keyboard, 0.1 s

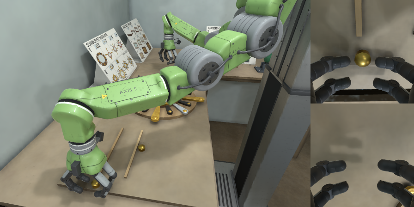R 80 411 1177, 0 100 0, 52 0 -85, 44, tips 19 -30 131, 18 30 130, -18 30 131, -18 -30 130. L -174 474 325, -1 100 -7, 98 0 -22, 34, tips 19 25 131, 18 -25 131, -18 -25 131, -18 25 131. Base. Camera 1304, 0 52 85, 100 0 0

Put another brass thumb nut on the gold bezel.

R> x1 L> f2
